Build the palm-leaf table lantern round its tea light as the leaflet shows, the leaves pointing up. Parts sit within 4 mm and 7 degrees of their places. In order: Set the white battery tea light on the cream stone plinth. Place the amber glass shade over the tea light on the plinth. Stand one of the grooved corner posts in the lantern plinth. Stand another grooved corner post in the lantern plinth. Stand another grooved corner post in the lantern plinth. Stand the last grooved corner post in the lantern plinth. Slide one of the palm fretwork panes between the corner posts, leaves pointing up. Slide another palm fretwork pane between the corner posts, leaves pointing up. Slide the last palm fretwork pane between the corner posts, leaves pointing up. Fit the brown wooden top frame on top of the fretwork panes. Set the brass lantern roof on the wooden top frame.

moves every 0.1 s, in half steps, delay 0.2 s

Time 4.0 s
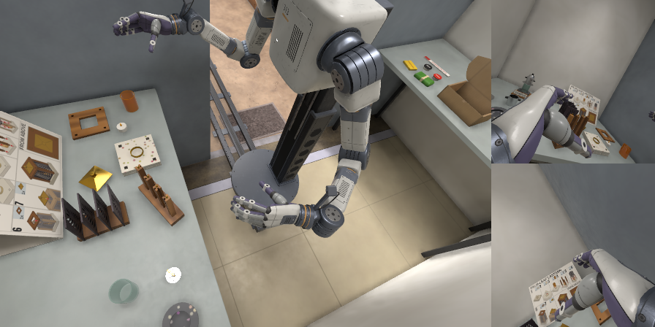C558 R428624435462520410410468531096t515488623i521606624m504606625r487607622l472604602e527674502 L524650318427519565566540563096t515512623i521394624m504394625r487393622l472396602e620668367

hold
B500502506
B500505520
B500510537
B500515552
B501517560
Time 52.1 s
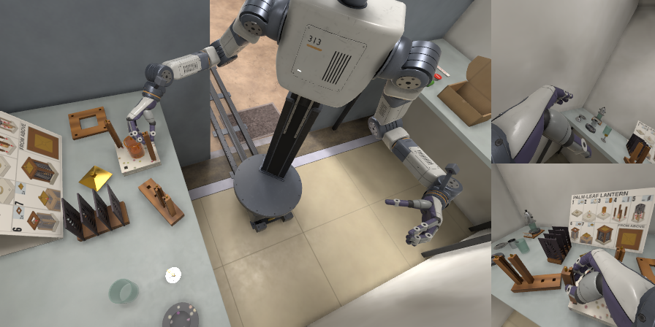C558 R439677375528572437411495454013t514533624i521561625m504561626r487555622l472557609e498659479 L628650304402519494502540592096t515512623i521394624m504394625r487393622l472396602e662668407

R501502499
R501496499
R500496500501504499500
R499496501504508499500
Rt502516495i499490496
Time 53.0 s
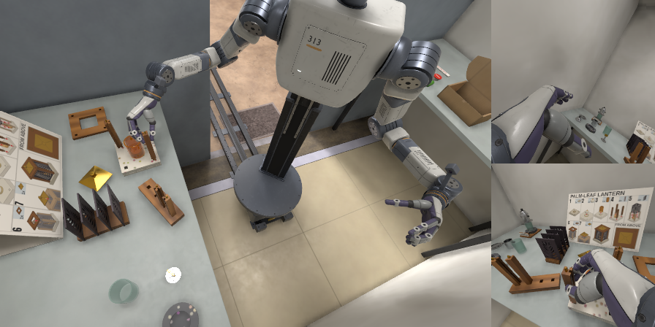C558 R439676375527573438410497458013t514533624i521561625m504561626r487555622l472557609e499660479 L628650304402519494502540592096t515512623i521394624m504394625r487393622l472396602e662668407

R501500499501502499500
R501502499t503516495i500491497
R500506500
R500508500
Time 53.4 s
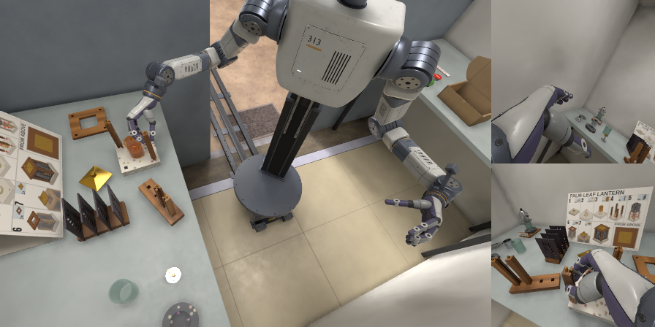C558 R439676375527573438409497458013t514533624i521561625m504561626r487555622l472557609e499660479 L628650304402519494502540592096t515512623i521394624m504394625r487393622l472396602e662668407

R500508500
hold
hold
hold
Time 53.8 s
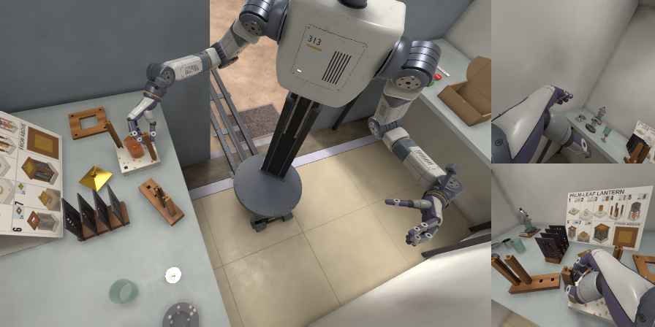C558 R439677375527573437409497458013t515533624i521561625m504560626r487555622l472557609e499660478 L628650304402519494502540592096t515512623i521394624m504394625r487393622l472396602e662668407

R500502500
R500496500
R499494501501494501500
R497492500501490504500
R499498501500492503500
R500502500
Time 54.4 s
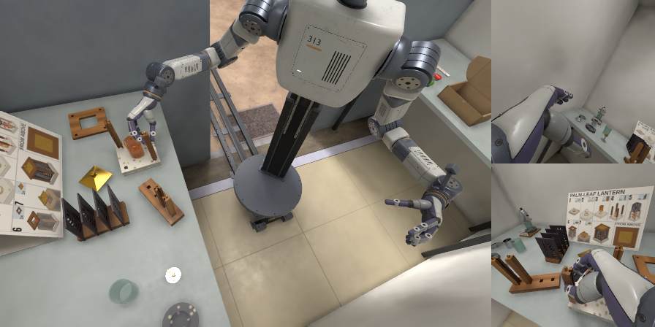C558 R439676375527574438410497457013t515533624i521561625m504560626r487555622l472557609e498659479 L628650304402519494502539592096t515512623i521394624m504394625r487393622l472396602e662668407

R500504500
hold
R500500500
hold
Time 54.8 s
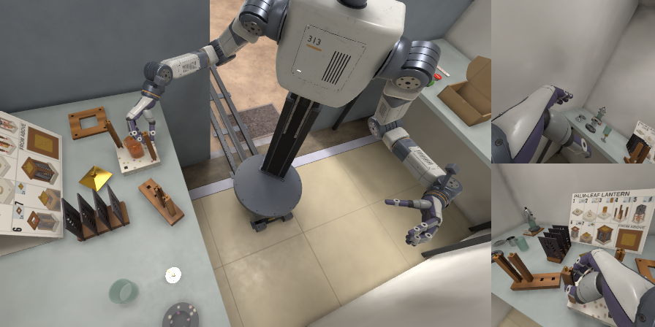C558 R439676375529574439412496454013t515533624i521561625m504560626r487555622l472557609e497658480 L628650304402519494502540592096t515512623i521394624m504394625r487393622l472396602e662668407

hold
hold
R499500499
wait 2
R500502500
R500504500
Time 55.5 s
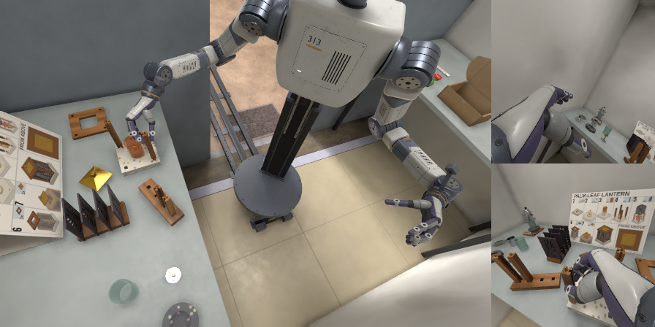C558 R438676375529574439411496454013t515533624i521561625m504560626r487555622l472557609e497658479 L628650304402519494502539592096t515512623i521394624m504394625r487393622l472396602e662668407

hold
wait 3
R500502500
R500506500
R500506500
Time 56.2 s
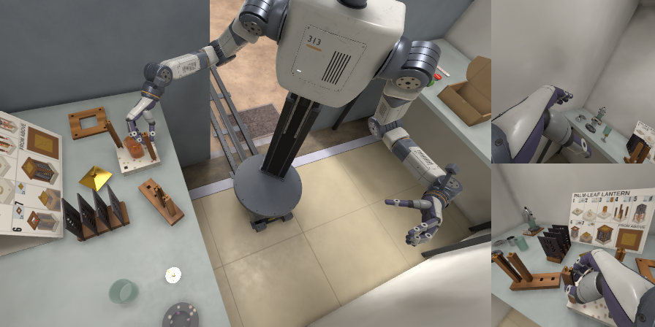C558 R438677375529574439411496454013t515533624i521561625m504560626r487555622l472557609e497658479 L628650304402519494502539592096t515512623i521394624m504394625r487393622l472396602e662668407

R500504500
hold
Rm501492496
hold
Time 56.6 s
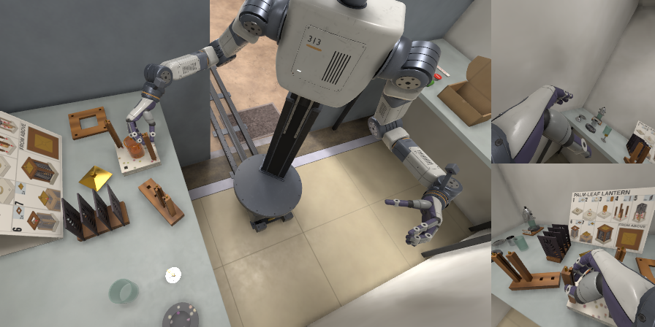C558 R438678375529574439411496454013t515533624i521561625m504560626r487555622l472557609e497659479 L628650304402519494502539592096t515512623i521394624m504394625r487393622l472396602e662668407

hold
R501504501499500501500
R501510501
R500512503
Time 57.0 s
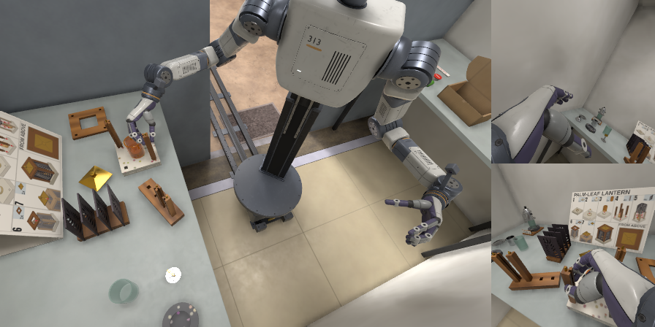C558 R438678375529574439411496454013t515533624i521561625m505560626r487555622l472557609e497659479 L628650304402519494502539592096t515512623i521394624m504394625r487393622l472396602e662668407

R499510501
R500508500
R501506499
hold
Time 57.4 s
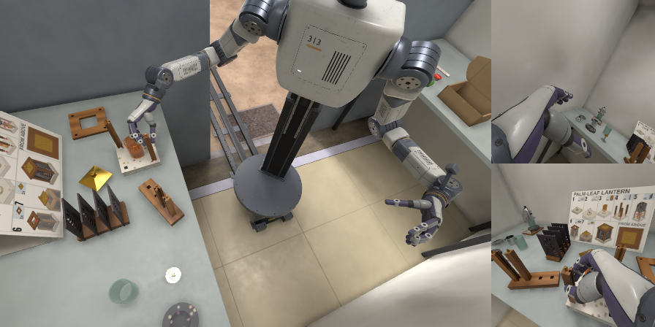C558 R438680375528574439412495454013t515533624i521561625m505560625r487555622l472557609e498659480 L628650304402519494502540592096t515512623i521394624m504394625r487393622l472396602e662668407

hold
R500500500t502513497i499493498m500495498
Rt501504499i500498499m500498499
R500498500t500499500i500501500m500501500r500501500l500501500
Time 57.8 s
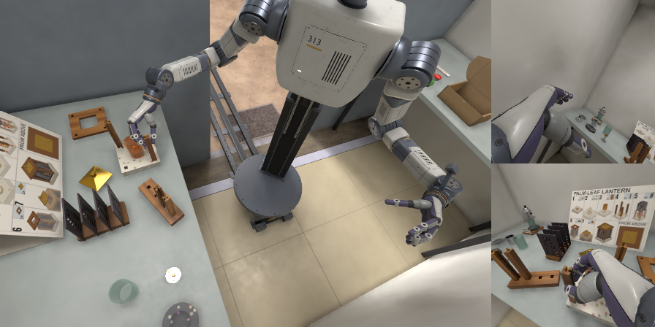C558 R438681375528574439412495454013t515533625i521561625m505560625r487555622l472557609e498659479 L628650304402519494502540592096t515512623i521394624m504394625r487393622l472396602e662668407

Rt500497500i500503500m500503500r500504500l500504500
Rt500495500i500505500m500505500r500506500l500506500
Rt500494499i500506500m500507500r500511500l499511500
Rt500496499i500503500m500505499l500508500
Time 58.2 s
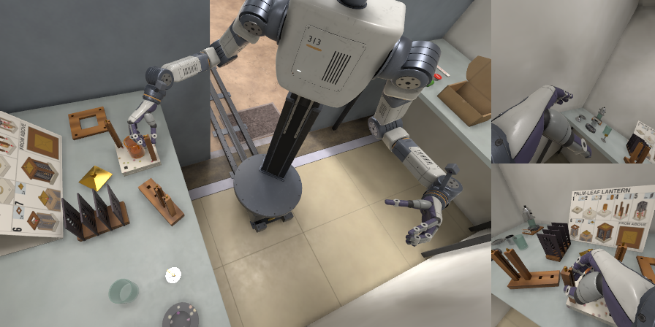C558 R438680375528574439412495454018t515530625i521563625m505562626r487557622l472559609e498659479 L628650304402519494502539592096t515512623i521394624m504394625r487393622l472396602e662668407

Rt500499500m500502500r500507500l500506500
hold
R500490500
R500476500
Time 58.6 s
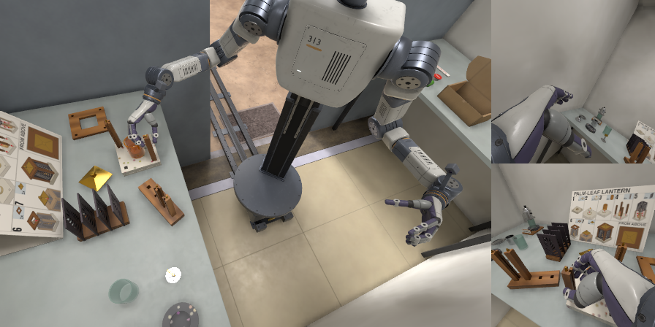C558 R438680375528574439412495454027t515525624i521567625m505568625r487567622l472569609e498659479 L628650304402519494502540592096t515512623i521394624m504394625r487393622l472396602e662668407

R500458500
R500446497
R503442486499498499500
R509450469497494497500l500501500
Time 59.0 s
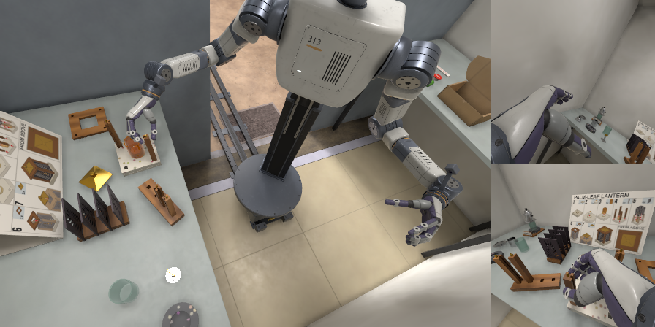C558 R439674375528574439411495454026t515526625i521567625m505567626r487568622l472570609e497658480 L628650304402519494502540592096t515512623i521394624m504394625r487393622l472396602e662668407

R515462446497488497500
R520472427497484494500
R525484414496480493500
R526492410494480491500
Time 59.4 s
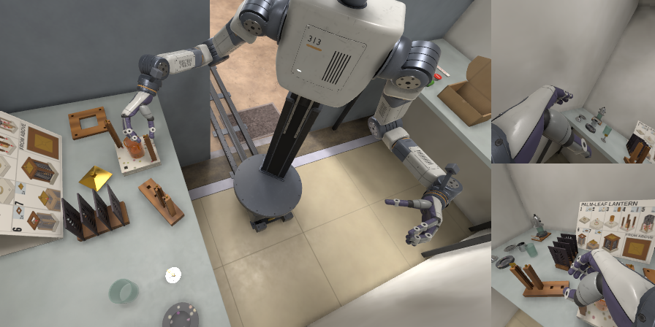C558 R441664367533572440414496448027t515526625i521567625m505567626r487568622l472570609e490657476 L628650304402519494502540592096t515512623i521394624m504394625r487393622l472396602e662668407

R528498411494480491500
R526500413494480491500
R522502425494482494500
R518502438496486496500
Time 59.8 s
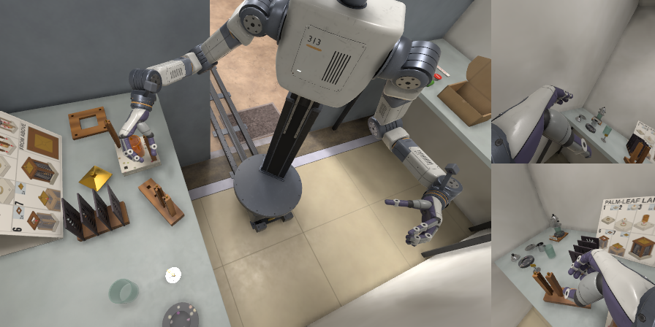C558 R447662348546568443423499436027t515526625i521567625m505567626r487568622l472570609e478658463 L628650304402519494502539592096t515512623i521394624m504394625r487393622l472396602e662668407

R513502456497490497500
R510502470499494499500
R507500482499496499500
R503500489
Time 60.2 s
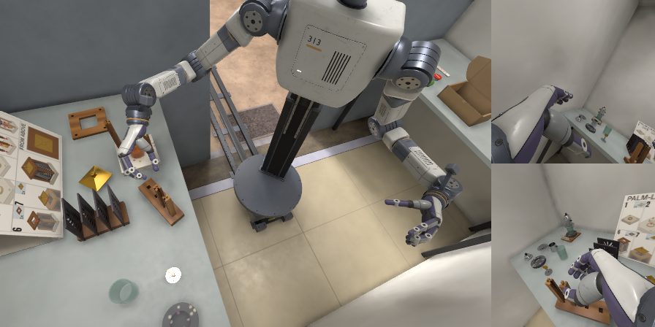C558 R451663335554565446430500429027t515526625i521567625m505567626r487568622l472570609e473658452 L628650304402519494502539592096t515512623i521394624m504394625r487393622l472396602e662668407

R501500493
hold
hold
R503512497
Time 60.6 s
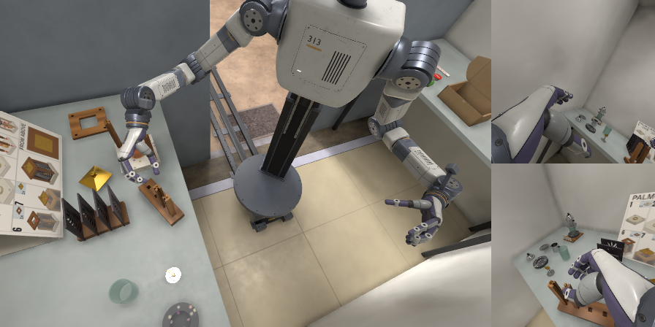C558 R451663333555564447431500428027t515526625i521567625m505567626r487568622l472570609e473658449 L628650304402519494502539592096t515512623i521394624m504394625r487393622l472396602e662668407

R509526492
R513538487
R513542485
R513538487
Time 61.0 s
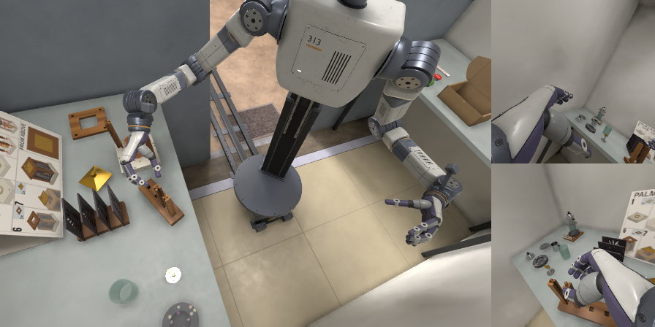C558 R453666332555564447431500428027t515526625i521567625m505567626r487568622l472570609e474659449 L628650304402519494502540592096t515512623i521394624m504394625r487393622l472396602e662668407

R510528490t500506500i500496501m499495500r500494500l500494500
R507520493
R504514496t500506500i500495500m500494500r500494500l501494500
R501508499t500505500i500493500m500494500r500494500l501494500
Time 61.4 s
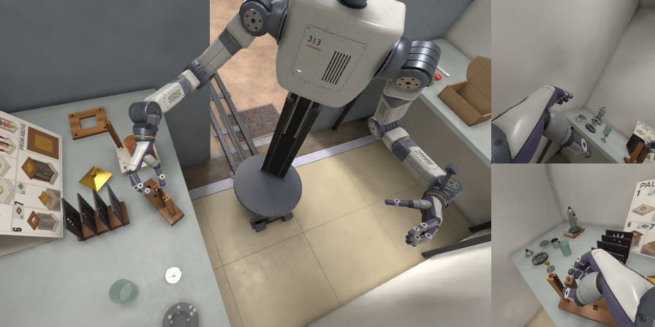C558 R455674329555564447431500428022t515529625i521566626m504565626r487565622l472567610e477662447 L628650304402519494502539592096t515512623i521394624m504394625r487393622l472396602e662668407

Rt499501500i500493500m500494500r500494500l500494500
Rt500504499i499497499m500499499r500495500l500494500
Rt500512496i499496498m500499498
R500502500501500499500t501520493i499494497m500498498
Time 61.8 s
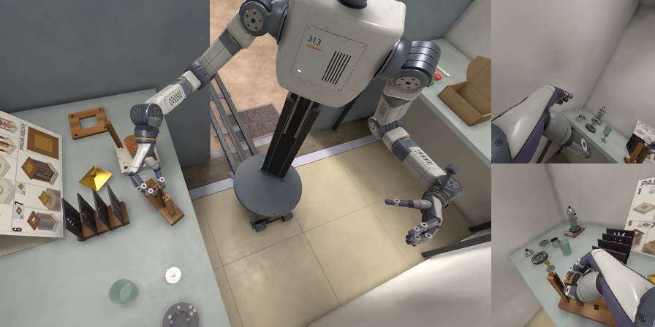C558 R455675329555564447431500428015t515530625i522560627m504560626r487558622l472560610e478662447 L628650304402519494502540592096t515512623i521394624m504394625r487393622l472396602e662668407

Rt501519493i500492497m500495498
Ri500489496m501493497r500499500
R500498500t502516495
R500492500
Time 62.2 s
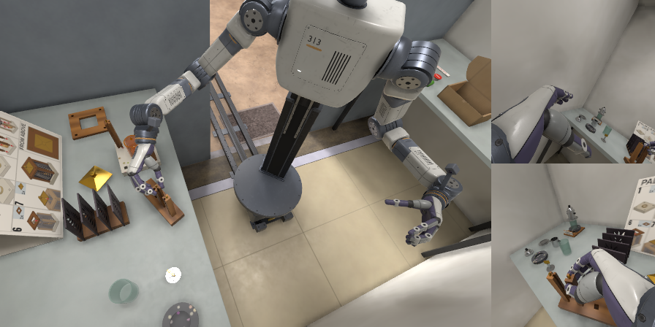C558 R455675329555564447431500428013t515534624i521562626m503562626r487556622l472557610e477662447 L628650304402519494502539592096t515512623i521394624m504394625r487393622l472396602e662668407

R500486500
R500480500
R500478500
R497476500
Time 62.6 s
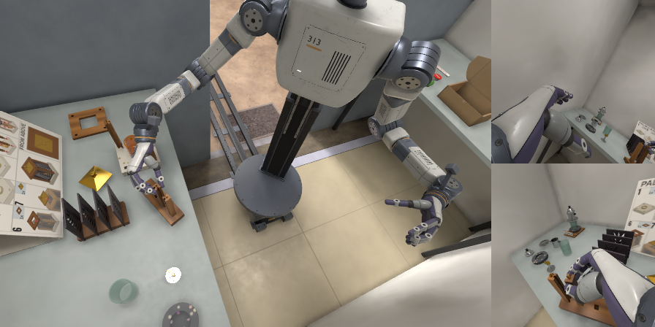C558 R455673329555564447431501428013t515534624i522561626m504562625r487555622l472557610e477662447 L628650304402519494502539592096t515512623i521394624m504394625r487393622l472396602e662668407

R490472504500502500500
R474462517499504499500
R459454529499506501500
R442448540499508501500
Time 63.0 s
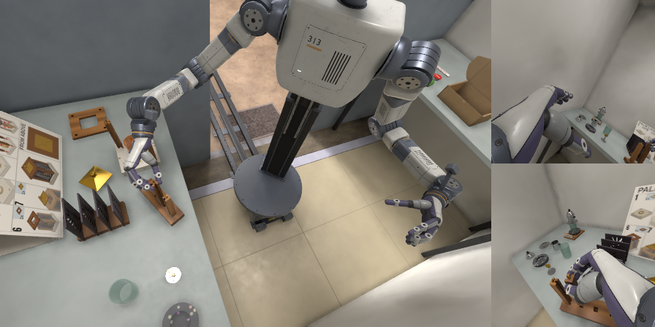C558 R454667330555564447430501429013t515534624i522561626m504562625r487555622l472557610e475661447 L628650304402519494502539592096t515512623i521394624m504394625r487393622l472396602e662668407

R430446552500510500500
R427448560500512500500
R433450566500512500500
R441452572500514500500
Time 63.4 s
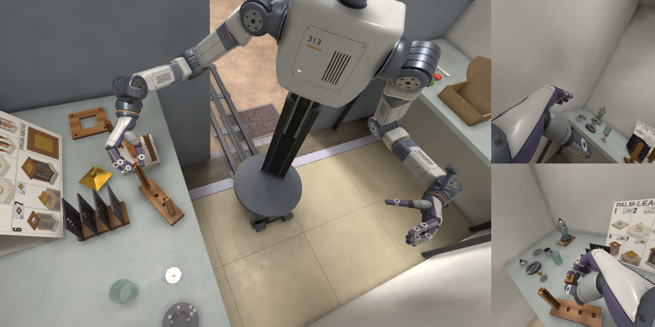C558 R443658338552564443426500433013t515534624i522561626m504562625r487555622l472557610e470656452 L628650304402519494502540592096t515512623i521394624m504394625r487393622l472396602e662668407

R447452577499514501500
R455456586499514501500
R465462593500514500500e524498544
R479466596500514500500
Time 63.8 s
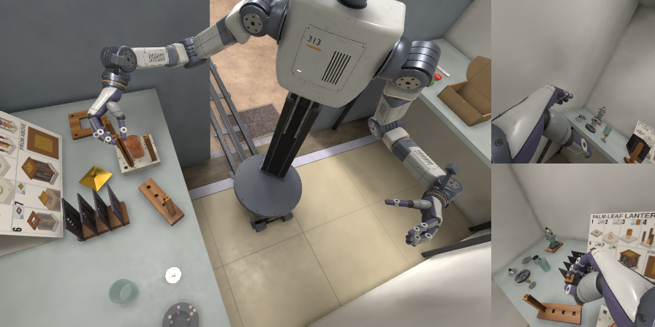C558 R428646355544564437419499442013t515534624i522561626m504562625r487555622l472557610e469651461 L628650304402519494502539592096t515512623i521394624m504394625r487393622l472396602e662668407

R489470600500514500500
R500478598500512500500
R509484592500510500500
R513496579500510500500
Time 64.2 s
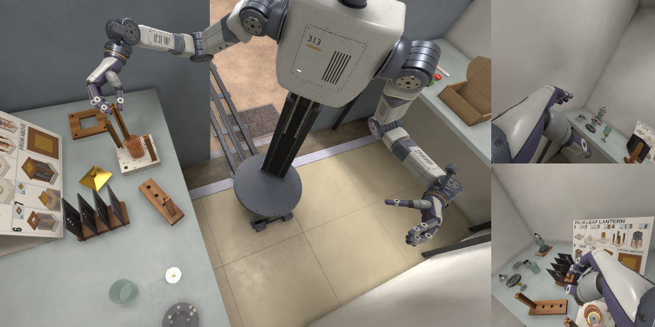C558 R424639376537564433413499451013t515534624i522561626m504562625r487555622l472557610e476651471 L628650304402519494502539592096t515512623i521394624m504394625r487393622l472396602e662668407

R514514565500508500500
R511542551500506500500
R508568540500504500500
R505586528
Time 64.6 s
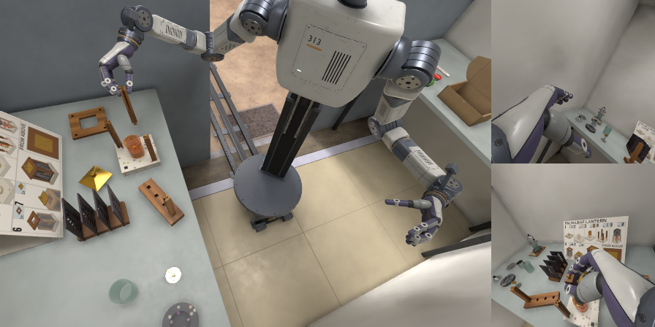C558 R427639392532564430410498457013t515534624i522561626m504562625r487555622l472557610e487654478 L628650304402519494502540592096t515512623i521394624m504394625r487393622l472396602e662668407

R503592517500502500500
R503584509t503516495
R501566504
R500546500
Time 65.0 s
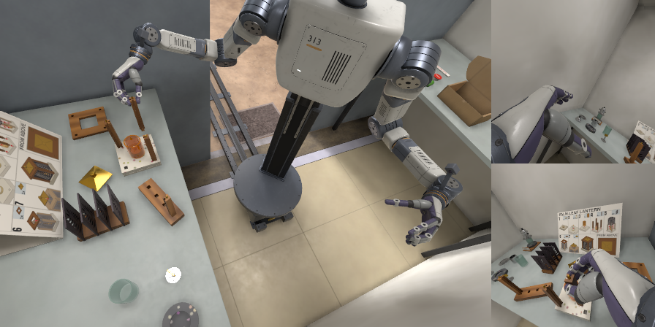C558 R428658398531564429409498459013t515534624i522561626m504562625r487555622l472557610e500660479 L628650304402519494502540592096t515512623i521394624m504394625r487393622l472396602e662668407

R500530500
R500520500
R500510500
hold
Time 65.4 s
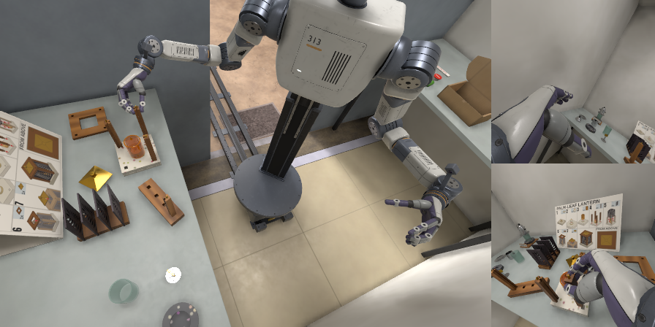C558 R428667398531564429409498459013t516533624i522561626m504561625r487555622l472557610e505662478 L628650304402519494502539592096t515512623i521394624m504394625r487393622l472396602e662668407

R500500500
R500500500
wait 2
R500504500500498500500
R500508500500494503500
R500510500500494503500
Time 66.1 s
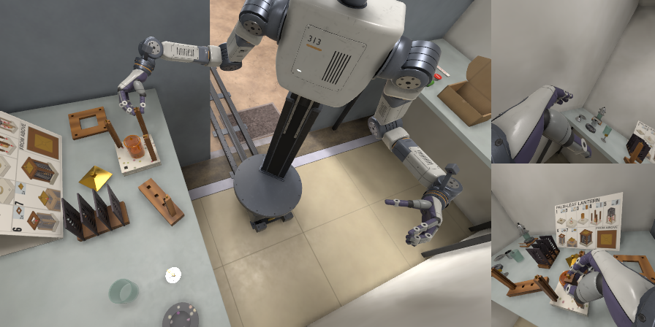C558 R428668398531564429409498459013t516533624i522561626m504561625r487555622l472557610e506662478 L628650304402519494502540592096t515512623i521394624m504394625r487393622l472396602e662668407

R500508500500496500500
hold
hold
hold
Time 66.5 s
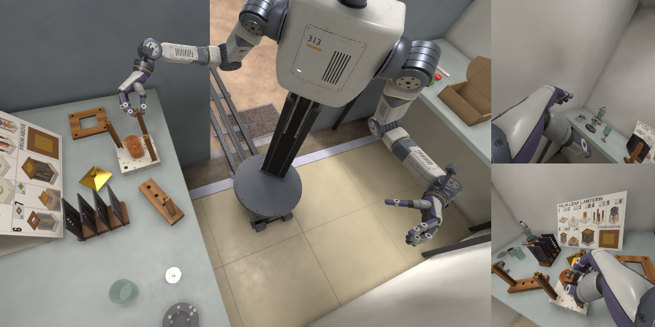C558 R428670398532564431410497456013t516533624i522561626m504561625r487555622l472557610e505662477 L628650304402519494502540592096t515512623i521394624m504394625r487393622l472396602e662668407

R500502500
R500504500
R500508500
R500510500
R500512500500498500500
R499512499
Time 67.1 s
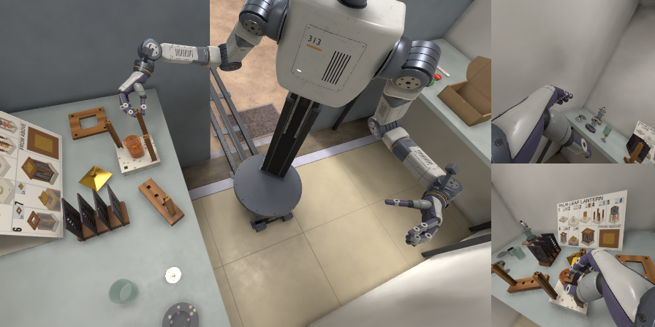C558 R428670398532564431410497456013t516533624i522561626m504561625r487555622l472557610e505663477 L628650304402519494502539592096t515512623i521394624m504394625r487393622l472396602e662668407

R499512499
R500512500
R500510500
hold
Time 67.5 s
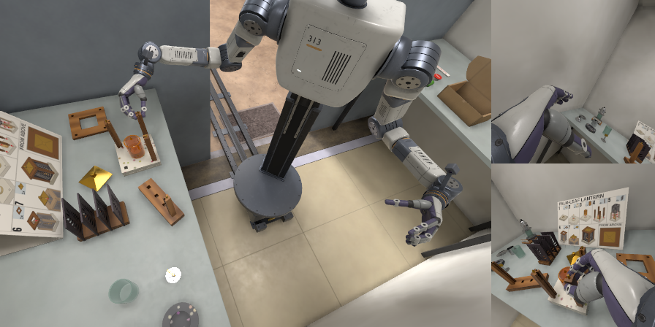C558 R428673398533564431411497455013t516533624i522561626m504561625r487555622l472557610e505663477 L628650304402519494502539592096t515512623i521394624m504394625r487393622l472396602e662668407

R499502501
Rt500516495m500494498
hold
hold
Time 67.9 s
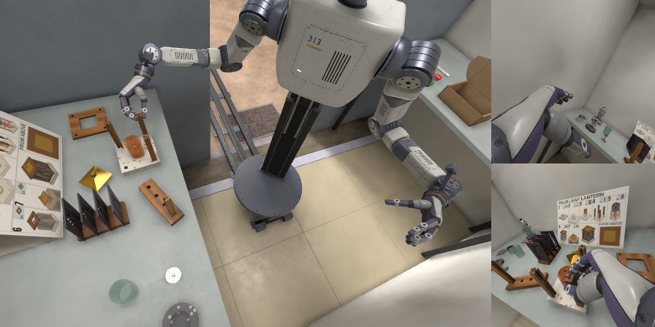C558 R428674398533564431411497455013t517533624i522561626m504561625r487555622l472557610e506663476 L628650304402519494502540592096t515512623i521394624m504394625r487393622l472396602e662668407

R500500500t500508498i499494498m500497499
Rt501500500i500500501m500500499
R500500500t500498500i500502500m500502500r500502500l500502500
Rt500496500i500504500m500504500r500505500l500505500
Rt499494500i500506499m500506500r500508499l501508500
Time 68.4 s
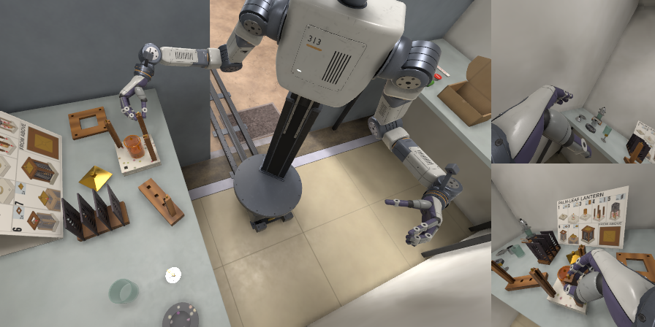C558 R428674398533564431411497455015t517532625i522563626m504562625r487555622l472557610e506663476 L628650304402519494502539592096t515512623i521394624m504394625r487393622l472396602e662668407

Rm500504500r500509500l500507500
Rt499497500i500502500r500508500l500508500
hold
Ri499499500
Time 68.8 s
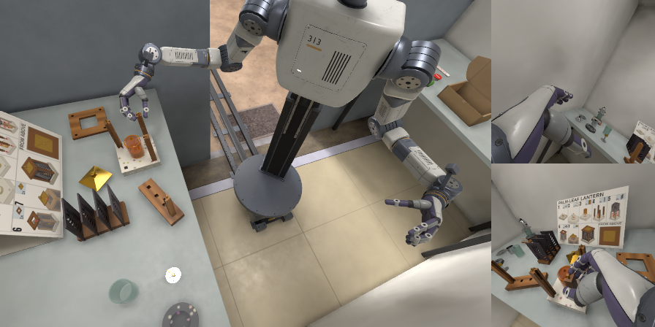C558 R428674398533564431411497455027t516526625i522568625m504567625r487564622l473565610e506663477 L628650304402519494502540592096t515512623i521394624m504394625r487393622l472396602e662668407

hold
hold
hold
hold
hold
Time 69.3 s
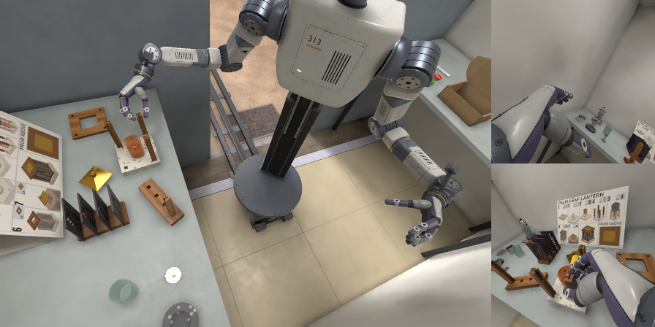C558 R428674398533564431411497455027t515526625i521567626m504567625r487568622l473570610e506663477 L628650304402519494502540592096t515512623i521394624m504394625r487393622l472396602e662668407

R500484500
R500466500
R501450499
R504442493500498500500
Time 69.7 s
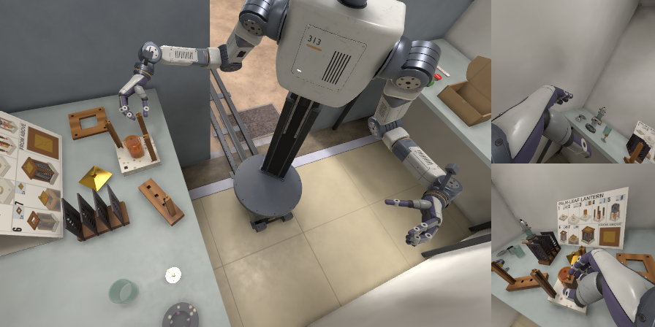C558 R428673398533564431411497455027t515526625i521567626m504567625r487568622l473570610e505663477 L628650304402519494502539592096t515512623i521394624m504394625r487393622l472396602e662668407

R509444477500496500500
R516456459503494500500r500501500l500501500
R527470437503492500500
R535482421504490501500
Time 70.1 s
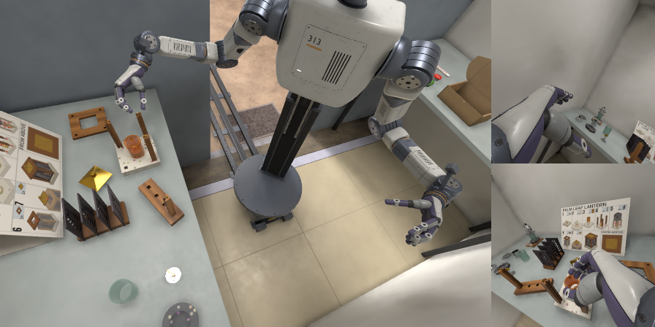C558 R429660395534565432412497453027t515526625i521567626m504567625r487568622l473570610e501661478 L628650304402519494502540592096t515512623i521394624m504394625r487393622l472396602e662668407

R539492411503488503500
R542500408503488503500
R542506408504488501500
R540508407504488501500
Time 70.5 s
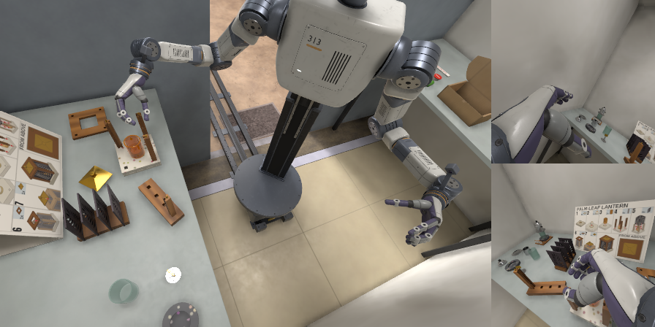C558 R436657380538567436415498447027t515526625i521567626m504567625r487568622l473570610e494660474 L628650304402519494502539592096t515512623i521394624m504394625r487393622l472396602e662668407

R540508407503488503500
R542508406503488503500
R542508406504488501500
R540508407504488501500e475510426
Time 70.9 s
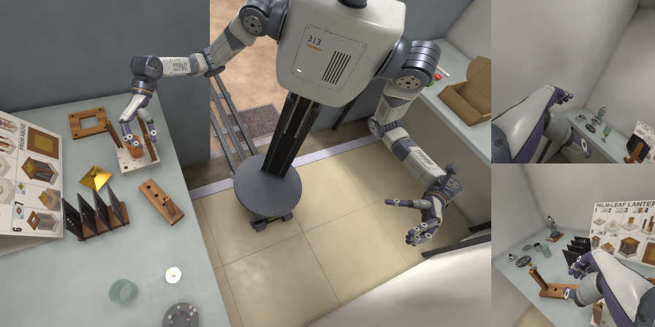C558 R446659358543569442421498439027t515526625i521567626m504567625r487569622l473570610e487662465 L628650304402519494502540592096t515512623i521394624m504394625r487393622l472396602e662668407

R540508410504490501500
R539508414503490503500
R533506428503490503500
R527504442501492501500
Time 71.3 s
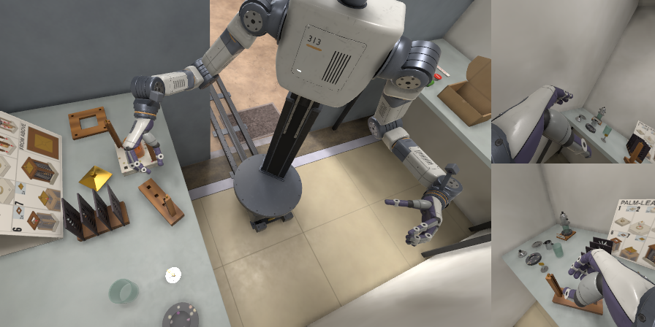C558 R454661338547572449427500432027t515526625i521567626m504567625r487569622l473570610e481664449 L628650304402519494502539592096t515512623i521394624m504394625r487393622l472396602e662668407

R519504459501494501500
R512502472
R509500483
R507500490500498500500
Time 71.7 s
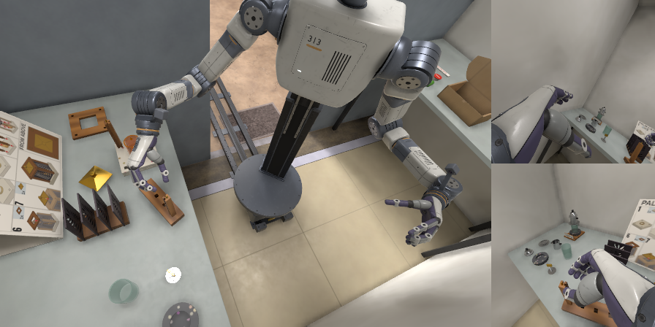C558 R459662326549573453431500428027t515526625i521567626m504567625r487569622l473570610e478664438 L628650304402519494502539592096t515512623i521394624m504394625r487393622l472396602e662668407

hold
R499500499
hold
hold
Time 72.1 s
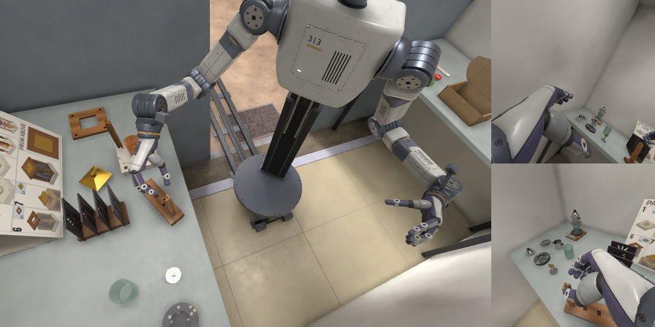C558 R461662324549573453431500427027t515526625i521567626m504567625r487569622l473570610e478664436 L628650304402519494502540592096t515512623i521394624m504394625r487393622l472396602e662668407

R503514497500502500500
R507528493
R510540490
R511544489
